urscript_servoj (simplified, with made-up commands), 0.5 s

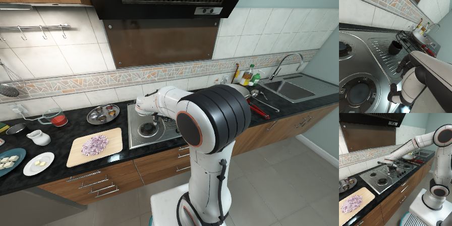R joints -16 7 118 -64 62 91, 585 25 80, 6 2 -100, 49 -87 1, 27, tips 23 33 155, 24 100 157, 9 62 105, -14 57 94, -30 56 85. Torso joints 524. Base. Head -16 42. Camera 22 133 679, 71 -21 -67, -28 -96 0
servoj([-0.2877, 0.1278, 2.0562, -1.1194, 1.0745, 1.5838])
rq_move(205)
set_thumb([0.023, 0.033, 0.155])
set_index([0.024, 0.100, 0.157])
set_middle([0.009, 0.062, 0.105])
set_ring([-0.014, 0.057, 0.094])
set_little([-0.030, 0.056, 0.085])
set_torso([0.524])
set_base([0.000, 0.000, 0.0000])
set_head([-0.2832, 0.7309])

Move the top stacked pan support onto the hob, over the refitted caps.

servoj([-0.0813, 0.2224, 1.9518, -1.1939, 1.1089, 1.7437])
rq_move(212)
set_thumb([0.024, 0.036, 0.154])
set_index([0.024, 0.097, 0.156])
set_middle([0.009, 0.061, 0.105])
set_base([0.000, 0.000, -0.0001])
